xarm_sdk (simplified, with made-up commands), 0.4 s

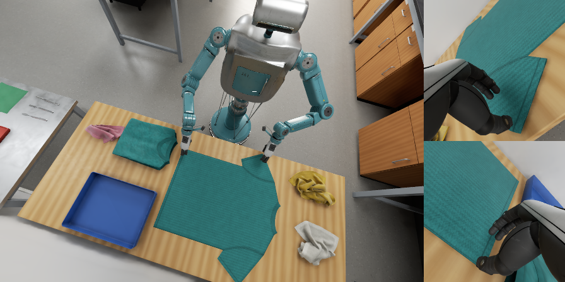R 605 -252 865, 0 0 -100, 100 0 0, 42, tips 15 18 124, 21 75 125, 4 76 125. L 489 229 867, 0 0 -100, -100 0 0, 43, tips 15 -18 124, 21 -76 125, 4 -76 125. Base. Camera 906 -73 1887, -37 -4 -93, -29 95 7
right.set_servo_cartesian([604.7, -251.7, 865.4, -179.7, 0.0, 90.1])
right.set_gripper_position(376)
right.move_thumb(15.2, 18.0, 124.2)
right.move_index(21.1, 75.3, 125.3)
right.move_middle(4.2, 75.7, 125.1)
left.set_servo_cartesian([489.0, 229.3, 867.2, 179.8, 0.0, -90.0])
left.set_gripper_position(381)
left.move_thumb(15.4, -17.8, 124.0)
left.move_index(21.0, -75.8, 125.2)
left.move_middle(4.2, -75.9, 125.1)
base.move(0.0, 0.0, 0.0)

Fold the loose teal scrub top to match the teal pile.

right.set_servo_cartesian([616.5, -261.0, 854.9, -180.0, 0.0, 90.0])
right.set_gripper_position(375)
right.move_thumb(14.6, 18.1, 124.1)
right.move_index(21.0, 75.4, 125.2)
right.move_middle(4.2, 75.3, 125.0)
left.set_servo_cartesian([494.6, 235.7, 854.0, 180.0, 0.0, -90.0])
left.set_gripper_position(382)
left.move_thumb(15.5, -17.4, 124.0)
left.move_index(21.0, -75.5, 125.2)
left.move_middle(4.3, -76.1, 125.1)
